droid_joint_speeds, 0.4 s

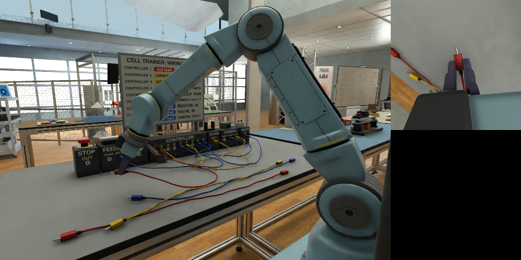R joints -18 25 22 105 -7 30 -28, 499 344 80, 25 38 -89, 83 -56 -1, 12. Torso joints 457. Base. Camera -112 507 293, 81 -56 -17, -57 -82 -1

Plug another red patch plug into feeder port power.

[-0.36, 0.05, -0.51, -0.43, -0.25, 0.31, 0.65, 1.00, 0.000, 0.000, 0.000, 0.000]
